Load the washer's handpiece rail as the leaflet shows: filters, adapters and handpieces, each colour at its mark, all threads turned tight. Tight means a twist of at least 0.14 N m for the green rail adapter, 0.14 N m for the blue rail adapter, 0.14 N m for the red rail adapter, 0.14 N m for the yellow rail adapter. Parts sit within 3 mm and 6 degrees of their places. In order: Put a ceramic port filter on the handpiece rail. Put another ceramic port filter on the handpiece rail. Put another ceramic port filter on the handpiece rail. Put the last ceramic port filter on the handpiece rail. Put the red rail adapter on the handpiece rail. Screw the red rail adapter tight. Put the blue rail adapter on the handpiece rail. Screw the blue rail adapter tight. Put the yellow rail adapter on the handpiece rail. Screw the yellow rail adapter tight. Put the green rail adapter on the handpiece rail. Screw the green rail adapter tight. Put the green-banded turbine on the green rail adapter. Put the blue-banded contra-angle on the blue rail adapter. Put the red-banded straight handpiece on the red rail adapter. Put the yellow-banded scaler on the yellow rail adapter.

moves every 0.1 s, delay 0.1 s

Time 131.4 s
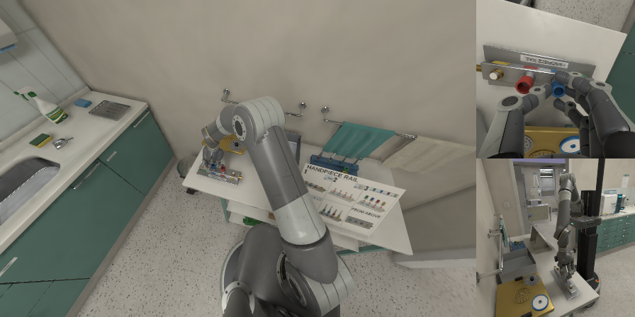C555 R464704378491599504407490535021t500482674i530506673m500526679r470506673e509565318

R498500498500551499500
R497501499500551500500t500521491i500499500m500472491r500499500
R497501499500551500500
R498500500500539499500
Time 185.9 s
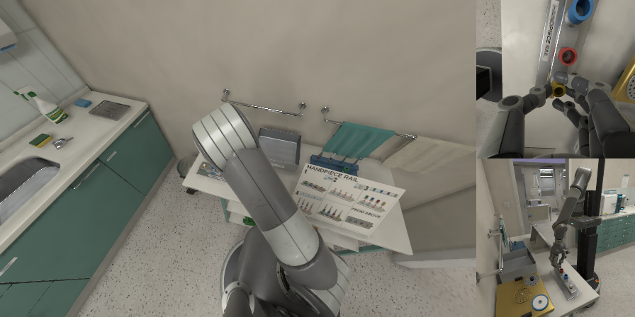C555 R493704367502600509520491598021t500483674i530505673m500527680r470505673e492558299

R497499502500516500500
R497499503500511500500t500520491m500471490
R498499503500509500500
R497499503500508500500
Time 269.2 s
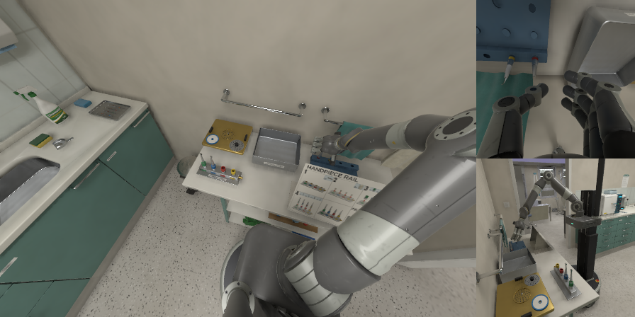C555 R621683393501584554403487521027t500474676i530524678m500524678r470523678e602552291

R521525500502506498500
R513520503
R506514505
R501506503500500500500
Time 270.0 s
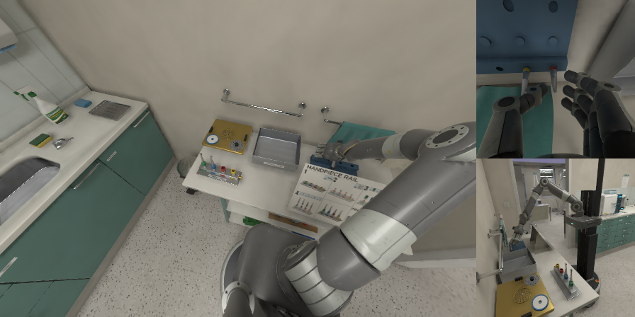C555 R631696394507583556405489529027t500474676i530524678m500524678r470524678e610563294

R503512507t500505498i500498499m500498499r500497499
R504518510t500502500i500499500m500499500r500499500
R504518511t500505498i500497499m500497499r500497499
R502514509t500508497i500496499m500496499r500496499
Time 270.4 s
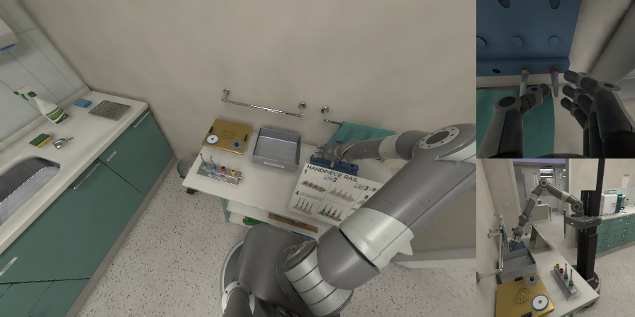C555 R633702397507583555405488529023t500477675i530523677m500523677r470522678e612569298

R502510506t500500501i500501500m500501500r500500501
R501506504t500496502i500501501m500501501
R500503502r500502501
Rt500497501r500501500
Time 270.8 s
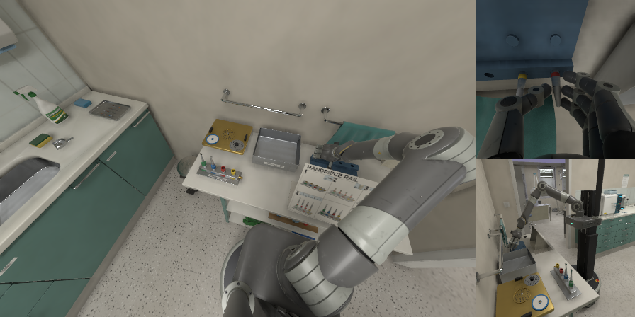C555 R633706399507583555405488529021t500478675i530522678m500522678r470521678e613572300

hold
hold
Rt500505500i500495500m500495500r500495500
hold
Rt500505500i500495500m500495500r500495500
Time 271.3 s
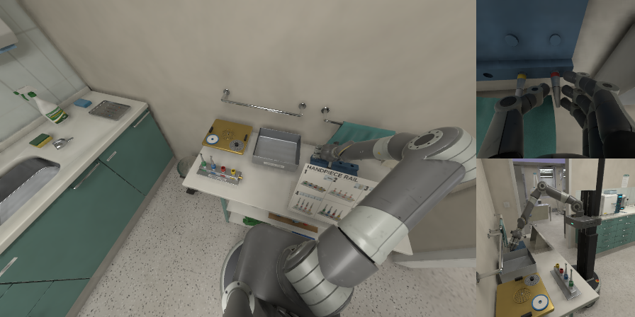C555 R633706400507583555405489529019t500478676i530521678m500521678r470520678e613572300

Rt500505500i500495500m500495500r500494500
Rt500505500i500495500m500495500r500495500
Rt500500499i500495500m500500499r500495500
Rt500499500i500495500r500494500
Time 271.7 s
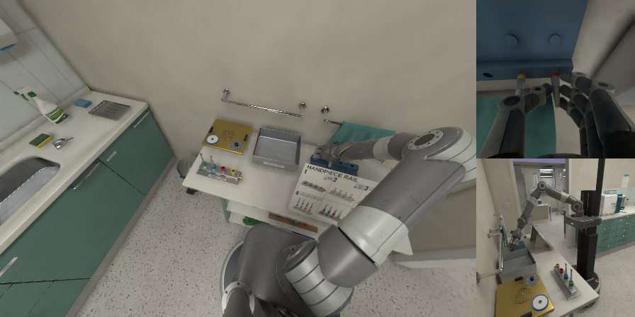C555 R633706400507583556405489529012t500482676i530514678m500518679r470513678e613572300

Ri500495500r500494500
Ri500495500
Rt500502499i500500499r500499499
Rt500506498i500499499m500498500r500498499
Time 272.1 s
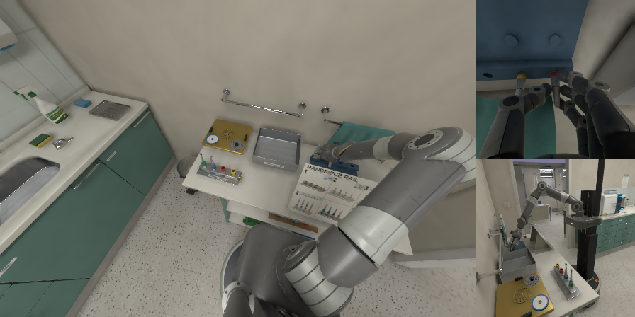C555 R633706400507583555405489529014t500481676i530509678m500518678r470508678e613572300

Rt500510496i500497498m500496499r500497498
Rt500511496m500494499r500496498
Ri500496498m500492497r500496498
Ri500497499
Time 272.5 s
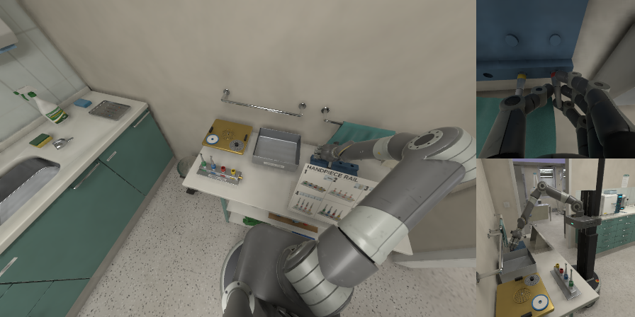C555 R633706400507583556405489529010t500486675i530506676m500520678r470504676e613572300

Rm500490497
hold
R500495500r500499500
R500485500
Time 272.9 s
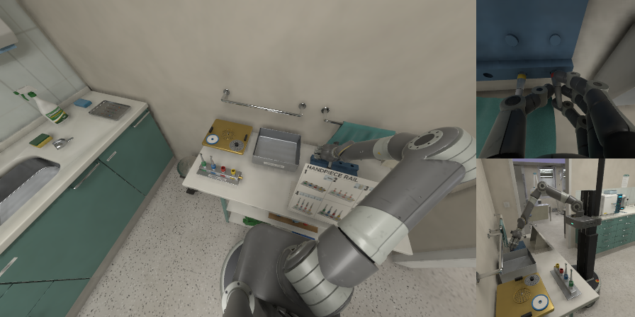C555 R633705399507583556405489529010t500486674i530504675m500520678r470503676e613572300

R497474499
R491466498
R481463499499500500500
R468464499
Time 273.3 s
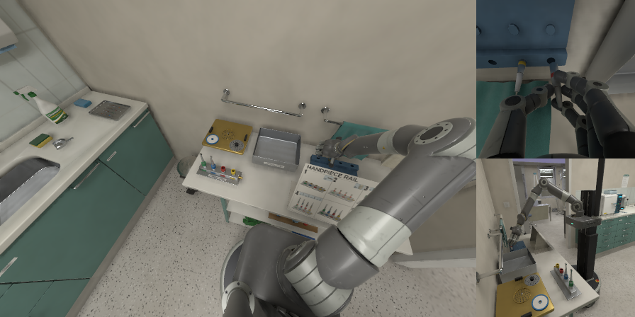C555 R629692399507583555405489529010t500486674i530504675m500520678r470502676e605560298

R456467501499500500500
R451471502498500500500t500506498m500489496e450469506
R448476503498500501500e447474508
R445481504498500501500e449478507
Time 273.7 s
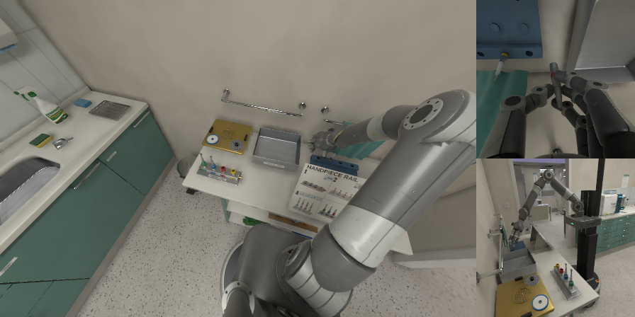C555 R609679400507584554405489529010t500486675i530504675m500519678r470502676e586547299

R445485502498500500500
R444489499498500500500
R444493497498500501500
R445496495498500501500
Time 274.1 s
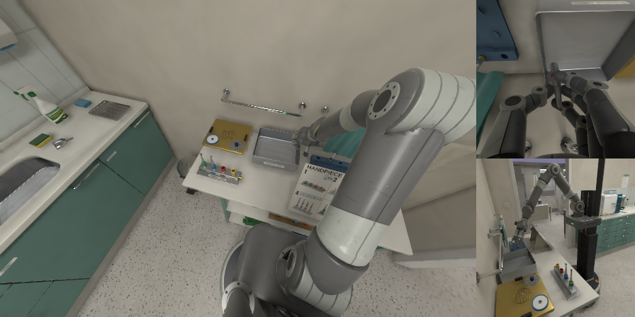C555 R584674399506585552405489530010t500486675i530504675m500519678r470502676e566540300

R446498493498500500500
R446500492498500500500
R446500491498500501500e460496496
R446502489498500501500e462497495
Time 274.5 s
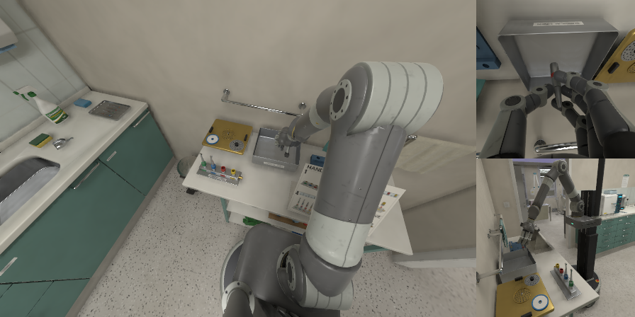C555 R560673396505587550405488530010t500486675i530504675m500519678r470502676e548537299

R446503487498500500500e461498494
R444503487498500500500
R444504486498500501500
R445505485498500501500e463502490
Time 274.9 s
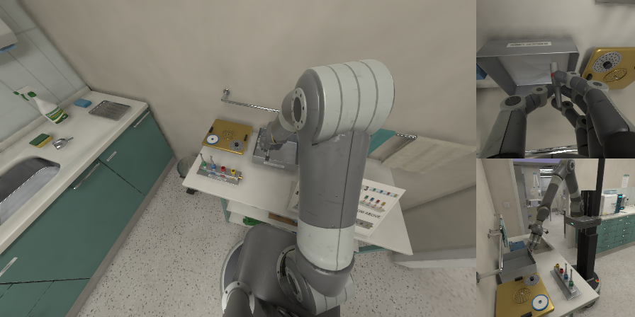C555 R536675390504588547405489530010t500486675i530504675m500519678r470502676e530537296

R447505485498500500500e463504489
R447506484498500500500m500488495e460505487
R446506484
R446507483499500500500
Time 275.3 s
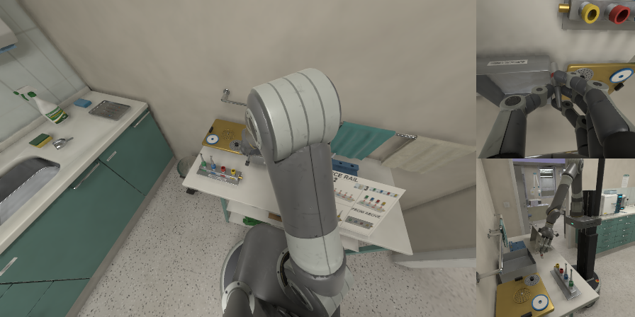C555 R512678383504589545405489530010t500485675i530504675m500519678r470502676e513539290

R447507483499500500500
R449507483
R452507484
R458507487
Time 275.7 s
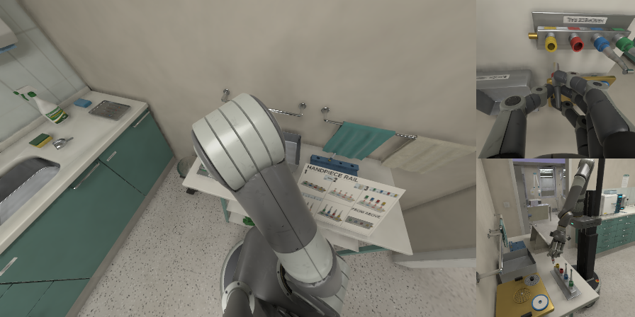C555 R492680376504590544405489530010t500485675i530504675m500519678r470502676e500542284

R466508490
R478509495
R488509499500499501500
R495505500
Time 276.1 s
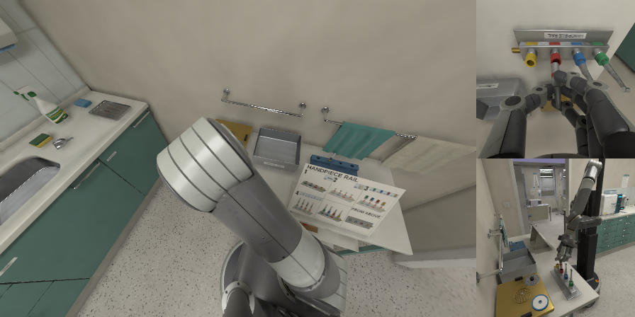C555 R479684373504590544405489530010t500485675i530504675m500519678r470502676e490547279

hold
hold
hold
R501501501
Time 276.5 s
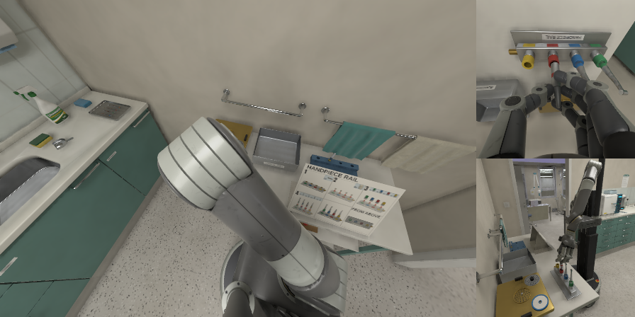C555 R478685373503590544405489530010t500485675i530504675m500519678r470502676e489548280

R502502502
R502503502499500500500
R501504502
R501504503
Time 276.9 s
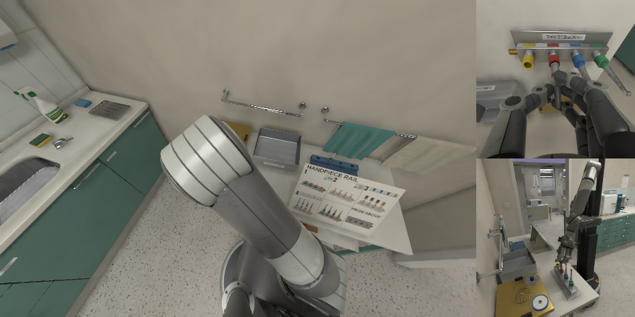C555 R479687374503590544405489530010t500485675i530504675m500519678r470502676e490549281

R501503501501500500500
R501503500502500500500
R500503497503501499500
R499504496505501498500
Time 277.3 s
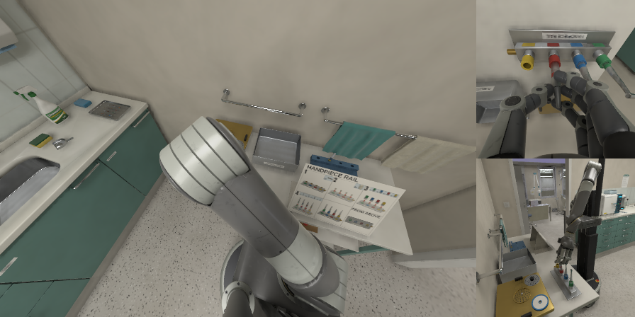C555 R479688374504589546405489530010t500485675i530504675m500518678r470502676e487550280

R498504495505500498500
R498504495505500499500
R500504496505501499500
R499504497504501498500
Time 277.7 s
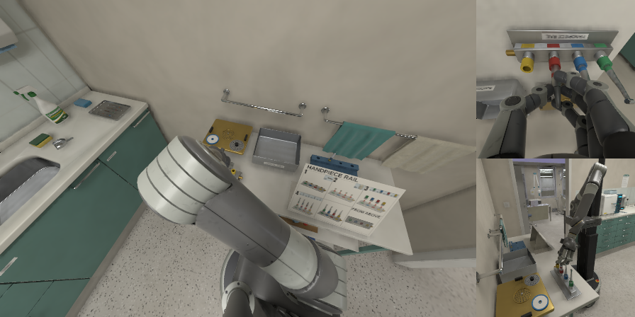C555 R478690372506585552405488530010t500485675i530504675m500518678r470502676e480554274

R499504497504500498500
R500505498
R500505499
R500503500
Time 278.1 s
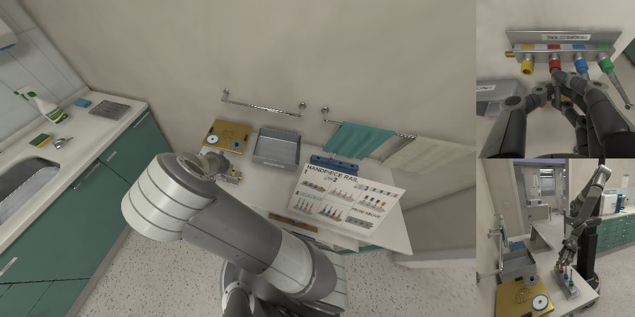C555 R478692372508583555405489530010t500485675i530504675m500518678r470502676e476558272

R500501500
hold
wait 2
Rt500514494i500496498m500484493r500495498
Rt500521490i500491496m500480491r500491496
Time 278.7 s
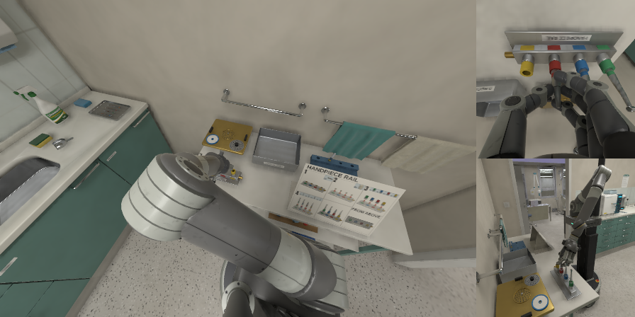C555 R478692372508583555405489529010t500485675i530504675m500518678r470502676e476558272

Rt500522490m500479491
Rm500478491
Rt500519491m500476490
Ri500498500m500474489
